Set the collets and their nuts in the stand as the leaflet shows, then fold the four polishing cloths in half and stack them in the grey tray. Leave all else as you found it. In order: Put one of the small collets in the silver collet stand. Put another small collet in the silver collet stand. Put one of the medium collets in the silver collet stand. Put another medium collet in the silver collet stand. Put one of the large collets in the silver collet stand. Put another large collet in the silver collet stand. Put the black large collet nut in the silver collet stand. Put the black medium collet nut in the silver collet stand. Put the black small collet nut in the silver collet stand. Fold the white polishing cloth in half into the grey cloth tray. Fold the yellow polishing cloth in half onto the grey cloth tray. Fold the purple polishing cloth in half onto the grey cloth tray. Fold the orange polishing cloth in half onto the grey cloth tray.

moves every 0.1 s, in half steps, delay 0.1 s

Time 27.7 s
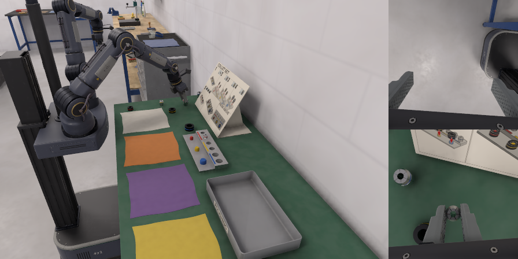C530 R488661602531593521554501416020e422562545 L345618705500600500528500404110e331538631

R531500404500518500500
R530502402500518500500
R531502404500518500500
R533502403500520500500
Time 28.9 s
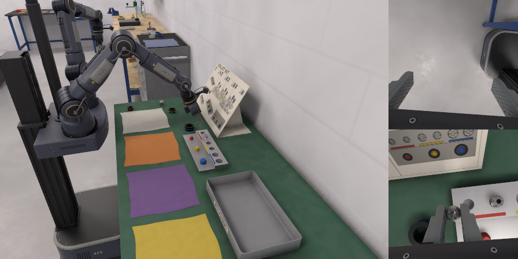C530 R509666546536593509523500403020e430562520 L345618705500600500528500404110e331538631

R508502483
hold
R499500498
hold
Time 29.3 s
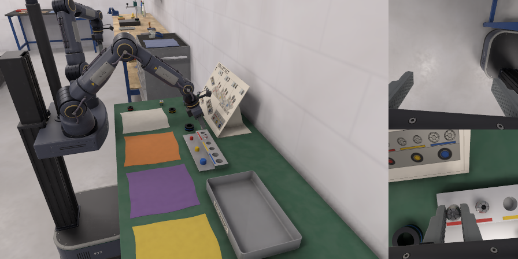C530 R511667543536593509524500403020e431563519 L345618705500600500528500404110e331538631

hold
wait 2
R497502499
R499506498
R499510498
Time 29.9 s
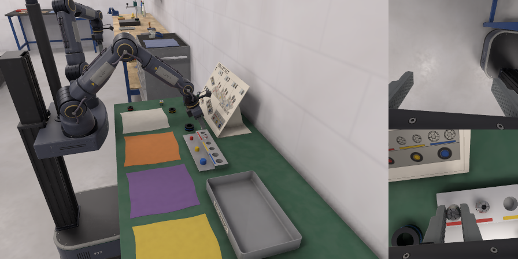C530 R511668543536593509524500403020e432563519 L345618705500600500528500404110e331538631

R499510498
R499510498
R499510498
R500510500
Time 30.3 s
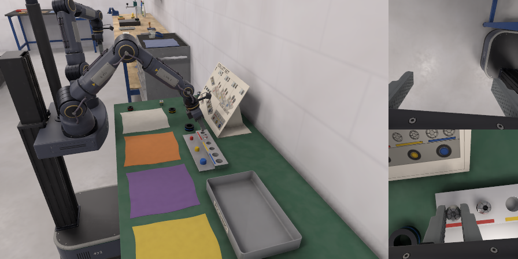C530 R511670543536593509524500403020e433565520 L345618705500600500528500404110e331538631

R499510498
R499510498
R497510499
R497510499
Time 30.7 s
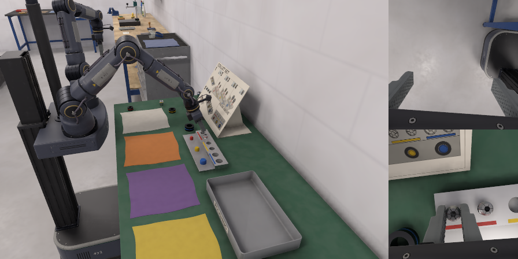C530 R511672543536593509524500403020e434566520 L345618705500600500528500404110e331538631

R499510498
R499510498
R499510498
R499510498
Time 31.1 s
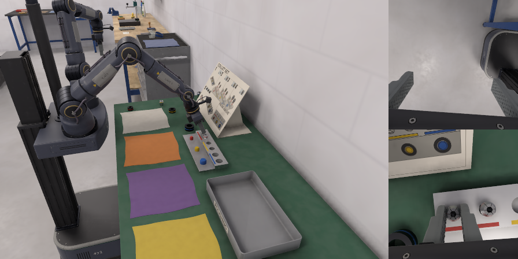C530 R511675543536593509524500403020e435567520 L345618705500600500528500404110e331538631

R499506498
R497504499
R499498498
hold
hold
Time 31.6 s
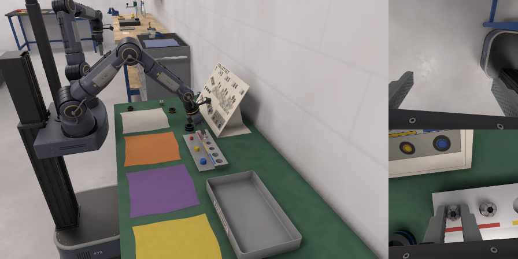C530 R511675543537593509524500403020e435567521 L345618705500600500528500404110e331538631

hold
hold
hold
R497498499500500500516
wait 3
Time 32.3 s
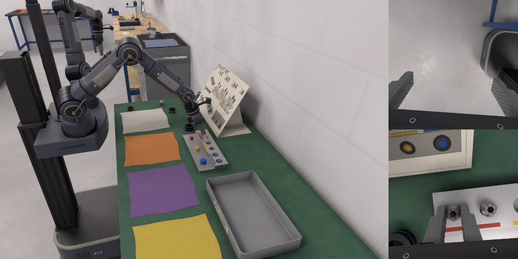C530 R511675543536593509524500403028e435567521 L345618705500600500528500404110e331538631

hold
hold
hold
R499500498
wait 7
R497480499
R494458502
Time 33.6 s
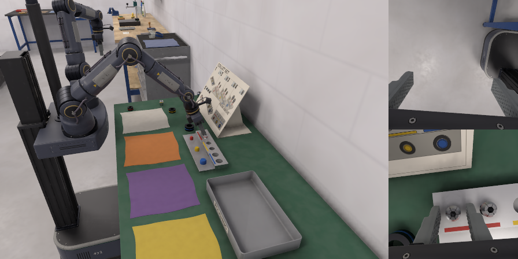C530 R511675543536593509524500403036e435567521 L345618705500600500528500404110e331538631

R484446512501498502500
R472448530499492503500
R459464555499486503500
R448482571499484503500
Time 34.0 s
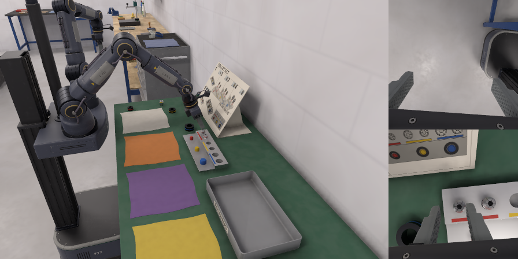C530 R507665548535593510527500404036e429560521 L344618705500600500528500404110e331538631

R442492580499482503500
R439494582498482504500
R440496581498482504500
R440496581499480503500
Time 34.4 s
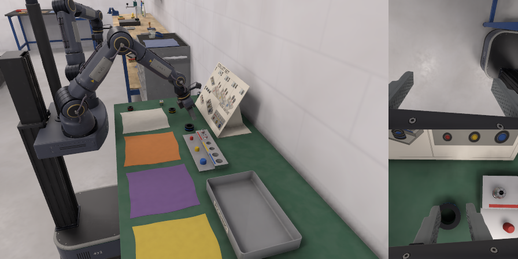C530 R495663565531594513539500408036e424557529 L345618705500600500528500404110e331538631

R440496581499480503500
R440496581499482503500
R440496581498482504500
R440498581498482504500
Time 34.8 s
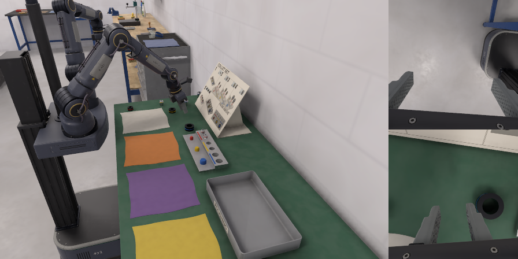C530 R483663582527595516551500414036e420556536 L345618705500600500528500404110e331538631

R444500583499480503500
R444504586499480503500
R446506582499482503500
R446506582499482503500
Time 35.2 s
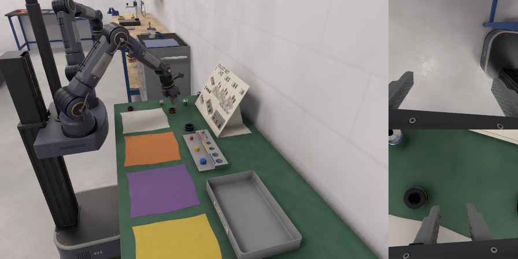C530 R472663598523596518562500421036e417557543 L345618705500600500528500404110e331538631

R447506584499482503500
R447506584498482501500
R447506584498482501500
R448506581498482501500
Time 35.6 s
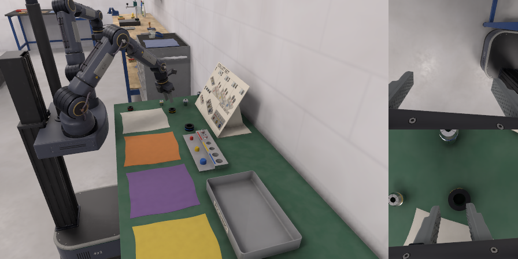C530 R460665618519596520573500431036e414562555 L345618705500600500528500404110e331538631

R452504574499484503500
R457504566501486502500
R468502549501488502500
R478502533500492500500
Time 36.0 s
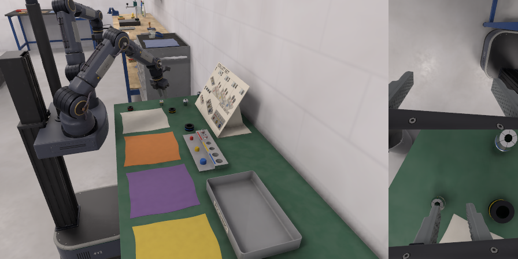C530 R451666632516597521579500439036e412566562 L345618705500600500528500404110e331538631

R489500516500496500500
R495500503
hold
hold
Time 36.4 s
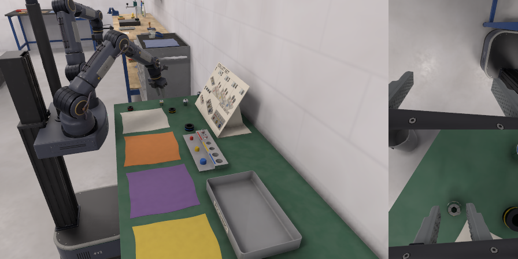C530 R449667637515597521581500442036e411568565 L345618705500600500528500404110e331538631

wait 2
R498506497500500500508
R498516497
R497528495
R497534495
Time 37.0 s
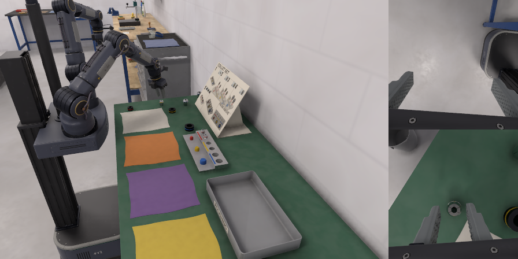C530 R448669637514597521581500442036e412570565 L344618705500600500528500404110e331538631

R497534495502500499500
R498530497
R498522497
R498516497
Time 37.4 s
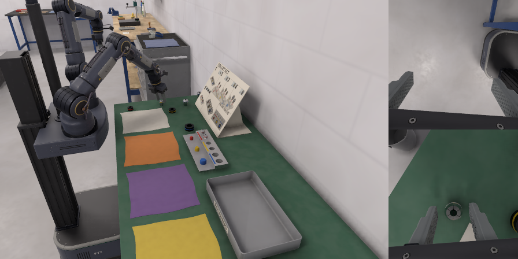C530 R448676636515597521581500442044e412573567 L345618705500600500528500404110e331538631

hold
R499500498
hold
hold
R499498498500500500460
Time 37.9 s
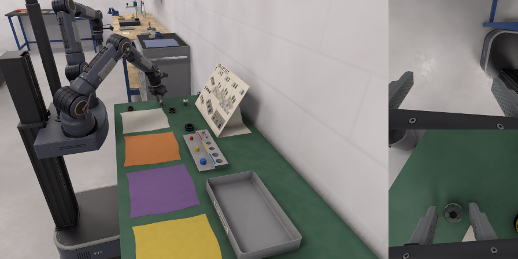C530 R448678636515597521581500442044e412573568 L344618705500600500528500404110e331538631

R499498498500500500460
R499498498500500500460
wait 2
R498498497500500500467
hold
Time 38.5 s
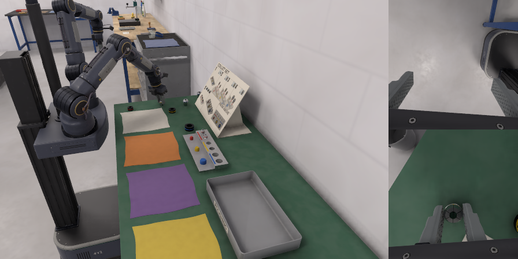C530 R448678636515597521581500442025e413573568 L345618705500600500528500404110e331538631

hold
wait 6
R499478498
R500456496
R502428492
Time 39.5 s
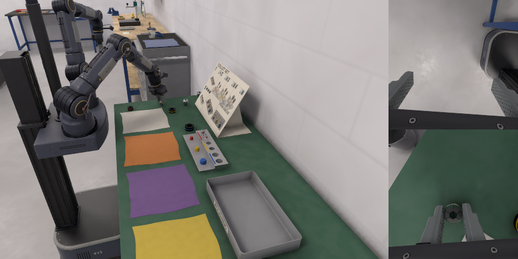C530 R448675636515597521581500442025e412571566 L345618705500600500528500404110e331538631

R505418485500502500500
R514430470500506500500
R525452451499510498500
R539478427500516500500
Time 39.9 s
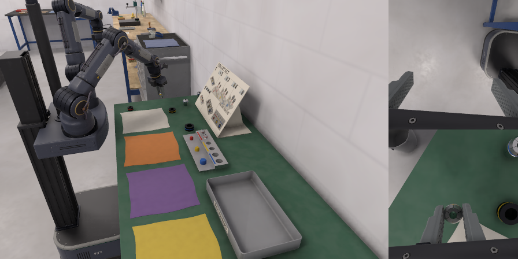C530 R449662633515597521580500441025e410564561 L344618705500600500528500404110e331538631

R546492416500518500500
R548500412500520500500
R548500412500520500500
R550500408500520500500
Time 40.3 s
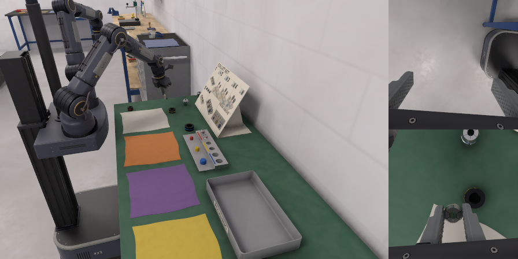C530 R460660615518597519571500430025e413558549 L345618705500600500528500404110e331538631

R549500409500520500500
R549500409499520498500
R548500412499520498500
R549500409500520500500
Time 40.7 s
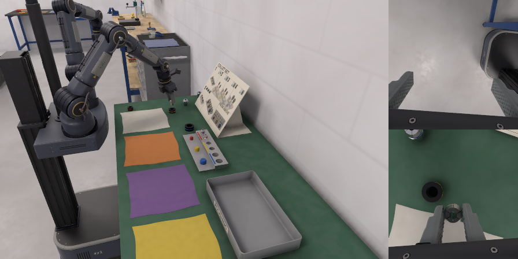C530 R471660597521596516560500420025e416555541 L345618705500600500528500404110e331538631

R549500409500520500500
R549500409500520500500
R548502412500520500500
R548500412500520500500
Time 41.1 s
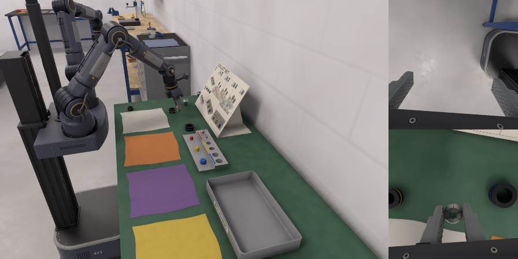C530 R481661578523597512548500412025e420555532 L345618705500600500528500404110e331538631

R549500409500520500500
R547500410500520500500
R549500409500520500500
R548500412499520498500
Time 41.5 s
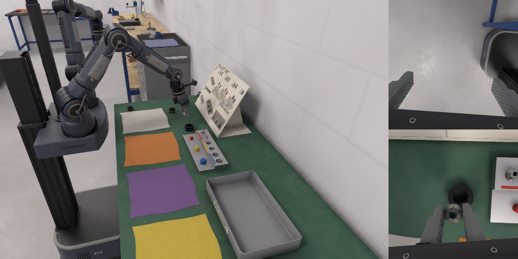C530 R492661560524597509534500406025e423556524 L345618705500600500528500404110e331538631

R548500412499520498500
R549500409500520500500
R549500409502518499500
R549502414502516499500
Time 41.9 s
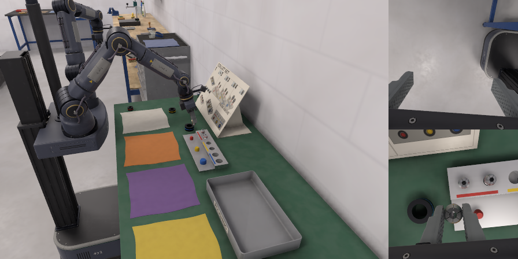C530 R501661544525597505522500402025e426558519 L345618705500600500528500404110e331538631

R550504418500514500500
R550506425500510500500
R544506439
R535506454499502498500
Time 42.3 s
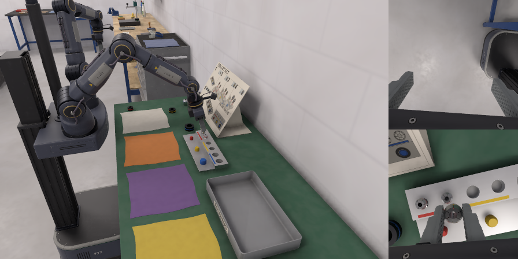C530 R513663525526597504512501401025e433565511 L345618705500600500528500404110e331538631

R525504465
R511502484
hold
hold
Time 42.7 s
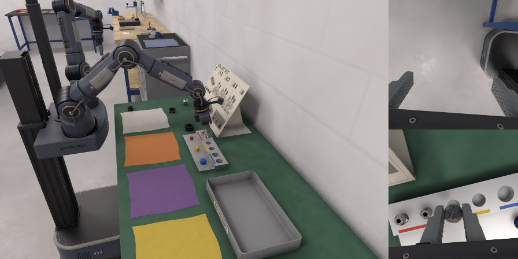C530 R518664519526597503511500401025e435567509 L345618705500600500528500404110e331538631

hold
hold
hold
R499502498
R499506498
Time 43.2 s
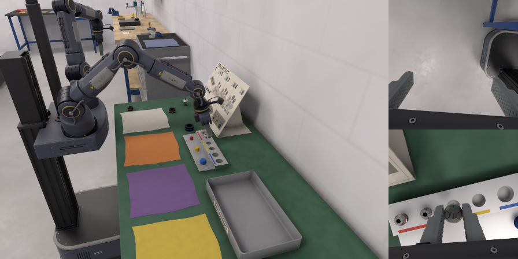C530 R518664519526596503511500401025e435567509 L345618705500600500528500404110e331538631

R498510501
R498510501
R497510499
R497510499
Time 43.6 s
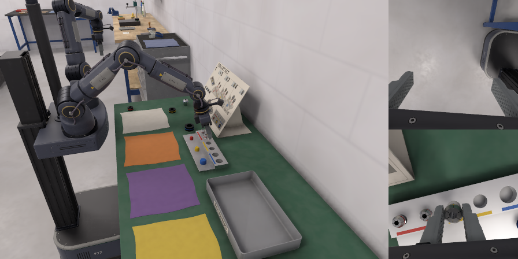C530 R518666519526596503511500401025e436568510 L345618705500600500528500404110e331538631

R497510499
R497510499501500502500
R499510498
R499510498
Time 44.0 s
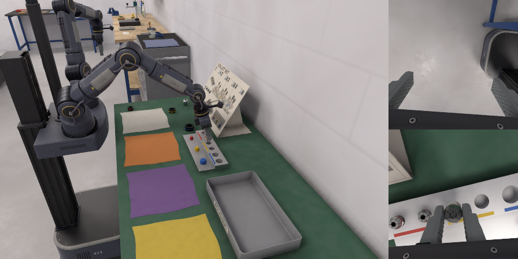C530 R517669519525597503511500401025e437569510 L345618705500600500528500404110e331538631

R497510499
R497510499
R499510498
R499510498
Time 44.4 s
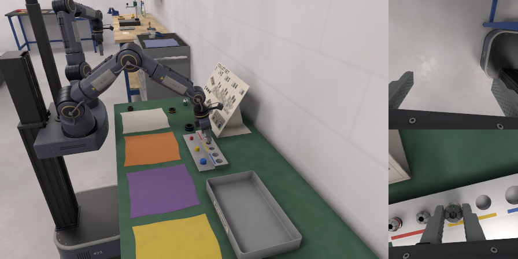C530 R518671519525597503511500401025e438571510 L345618705500600500528500404110e331538631

R497510499
R497510499
R499510498
R499510498
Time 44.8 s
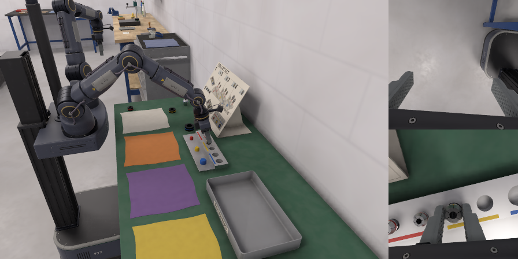C530 R517674520525597503511500401025e439572510 L345618705500600500528500404110e331538631

R499508498
R497506499
hold
hold
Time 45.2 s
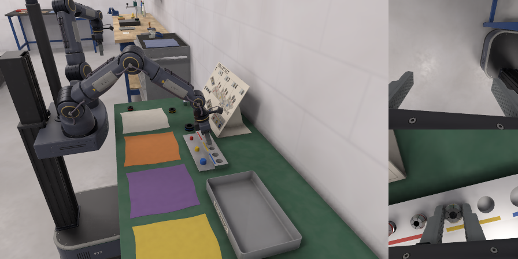C530 R517675519526597503511500401025e439573510 L345618705500600500528500404110e331538631

R499502498500498500514
hold
R499502498500500500500
hold
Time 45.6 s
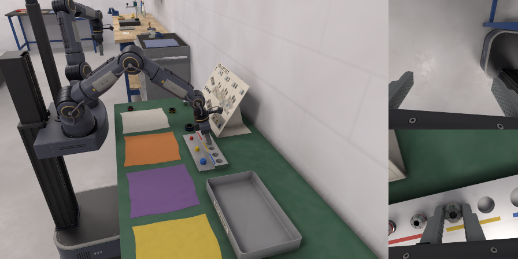C530 R517676519526597503512500401030e439573510 L344618705500600500528500404110e331538631

R499500498
hold
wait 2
R497478499500500500505 L505504482499500506460
R493456497 L513510465496500512460
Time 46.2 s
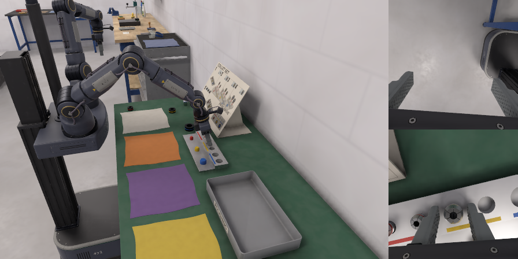C530 R517675520525597503512500401039e439572510 L345618704498600499528500404110e331538631

R481436496 L524514444494500520460
R463432490501502497500 L529518431494500523500
R438440488501502494500 L536522422493500526500
R419454485501502494500 L536522422491500527460
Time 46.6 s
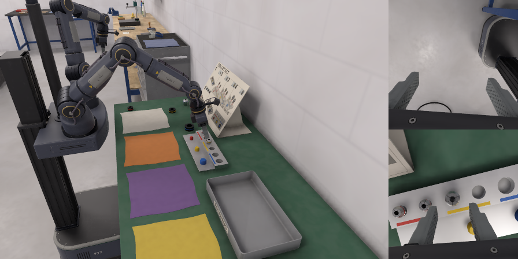C530 R510662518528596503511500401044e430561508 L351622691482598495528500404080e329537628

R409462485501502494500 L534522423491500530474
R407466484500502493500 L534522423491498527500
R414472484500504493500 L531520430492498524500
R425476487 L526514441492500522500
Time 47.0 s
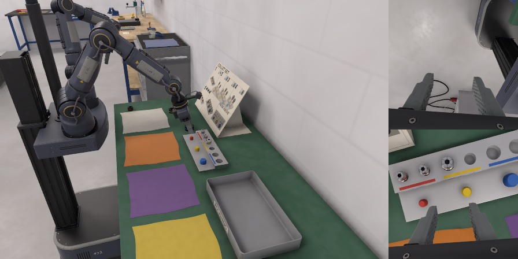C530 R491655515533594503509500400044e414548503 L359627675463592489529500404054e330538632

R444482491501502497500 L520512457494500516500
R460486493 L516508469497500509500
R478492495 L506504484499500506500
L500500493
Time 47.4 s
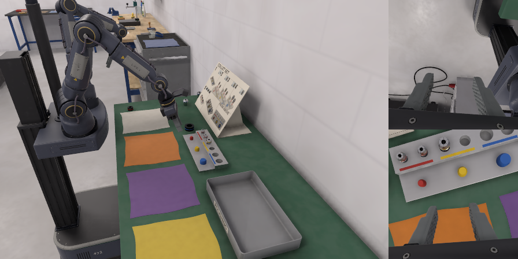C530 R483652513534594503508500400044e406544501 L362629669455588487528501404054e332540636

hold
hold
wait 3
L496498498
hold
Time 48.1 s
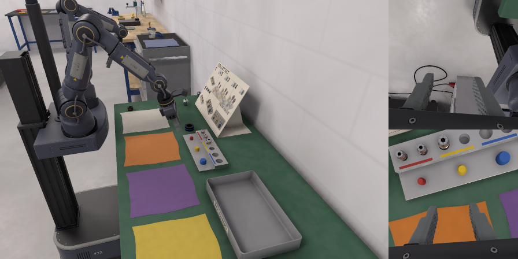C530 R483652513534594503508500400044e406544501 L362629669455588487528500404054e332540636

hold
hold
B499501500
B494507500
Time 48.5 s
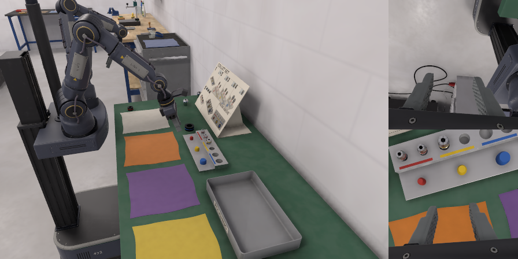C530 R483652513534594503508500400044e406544501 L362629668455588487528501404054e332539636

B484518500
B474529500
B467537499
B465539499
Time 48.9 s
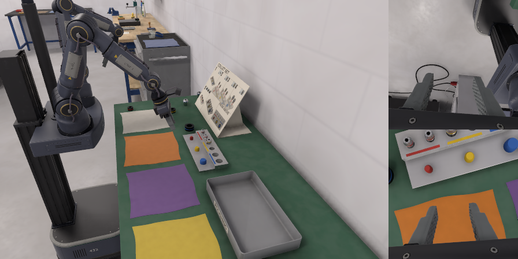C530 R470652521534594503508500400044e393544508 L350629676455588487528501404054e320539643

B468536500
B477526500
B488513500
L507498493500500500500 B496507500
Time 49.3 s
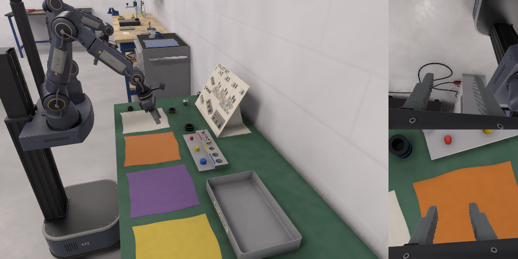C530 R457651529534594503508500400044e381544517 L336629685455588487528500404054e307539652

B500510500
B501519500
B500530501
B500540501
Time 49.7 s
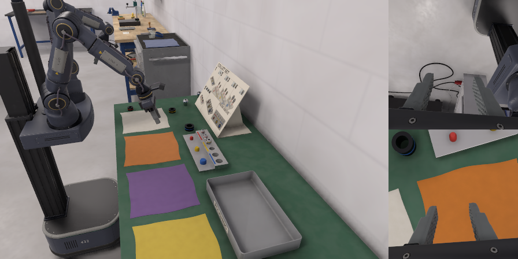C530 R457652534534594503508501400044e380544520 L336628689455588487528500404054e306540656

B499546500
B499553500
B500560501
B500564501
